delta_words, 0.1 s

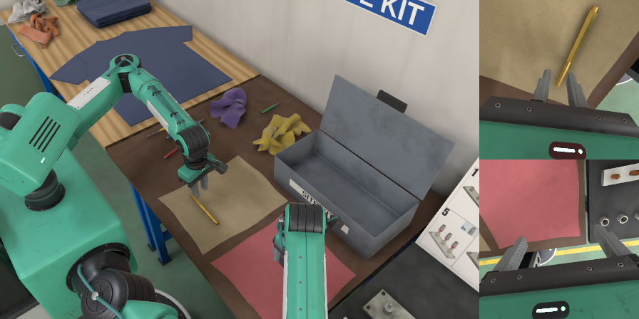R 113 857 463, 0 100 0, 62 0 -78, 110. L -142 954 805, 0 100 0, -64 0 -77, 27. Base. Camera 1012, -1 71 70, 100 2 0

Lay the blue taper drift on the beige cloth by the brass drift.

R right 0 tipaway 0 L left 8 up 1 away 28 ccw 7 B500500500
